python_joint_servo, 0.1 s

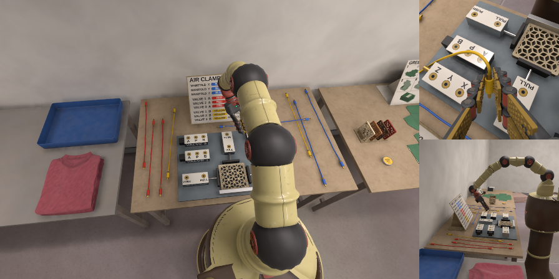R joints 10 57 25 57 -19 75 -20, 588 -184 160, -57 -22 -79, -36 93 0, 15. Torso joints 426. Base. Camera 49 170 1101, 49 -15 -86, -29 -96 0
arm.servo_j([0.171, 0.993, 0.436, 0.994, -0.330, 1.308, -0.349])
arm.gripper.move(0.015)
torso.move(0.426)
base.move(0.000, 0.000, 0.000)

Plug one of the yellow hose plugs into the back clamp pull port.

arm.servo_j([0.066, 0.913, 0.492, 1.105, -0.462, 1.292, -0.390])
arm.gripper.move(0.000)
